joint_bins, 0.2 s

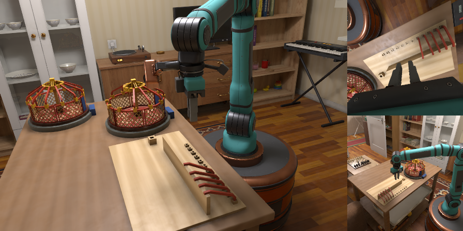R joints -1 3 98 0 79 55, 693 21 182, -1 -1 -100, 81 59 -1, 18. Base. Camera 1317 313 489, -80 -45 -40, -47 88 -6

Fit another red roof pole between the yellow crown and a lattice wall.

120 140 130 128 115 136 42 128 128 128
